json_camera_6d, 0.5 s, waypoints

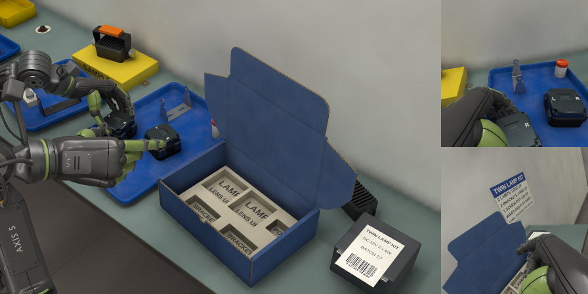R -146 -14 922, 37 -22 90, 92 20 -33, 66, tips 15 -8 124, 15 102 125, 6 44 75, -10 40 66, -22 39 60. L -235 -59 1332, 43 83 35, -58 55 -60, 57, tips 16 -12 125, 21 -82 125, 4 -84 125, -12 -84 121, -28 -80 109. Base. Camera 913, 1 -73 -68
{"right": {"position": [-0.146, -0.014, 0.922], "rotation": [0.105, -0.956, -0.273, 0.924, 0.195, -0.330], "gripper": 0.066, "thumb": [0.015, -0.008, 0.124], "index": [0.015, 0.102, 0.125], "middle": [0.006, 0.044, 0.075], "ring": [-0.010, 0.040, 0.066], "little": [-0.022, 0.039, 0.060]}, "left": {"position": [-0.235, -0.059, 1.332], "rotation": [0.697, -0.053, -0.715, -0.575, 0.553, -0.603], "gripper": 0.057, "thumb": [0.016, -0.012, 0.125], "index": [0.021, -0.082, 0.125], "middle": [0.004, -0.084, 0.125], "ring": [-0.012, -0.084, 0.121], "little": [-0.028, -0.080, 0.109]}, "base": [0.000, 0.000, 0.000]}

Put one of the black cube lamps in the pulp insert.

{"right": {"position": [-0.143, -0.016, 0.928], "rotation": [0.144, -0.945, -0.294, 0.926, 0.234, -0.297], "gripper": 0.063, "thumb": [0.015, -0.006, 0.124], "index": [0.015, 0.099, 0.125], "middle": [0.006, 0.043, 0.075], "ring": [-0.010, 0.040, 0.066], "little": [-0.021, 0.039, 0.060]}, "left": {"position": [-0.233, -0.098, 1.292], "rotation": [0.693, -0.054, -0.719, -0.580, 0.550, -0.601], "gripper": 0.042, "thumb": [0.016, -0.029, 0.122], "index": [0.021, -0.072, 0.124], "middle": [0.004, -0.078, 0.124], "ring": [-0.012, -0.081, 0.121], "little": [-0.028, -0.080, 0.109]}, "base": [0.000, 0.000, 0.000]}
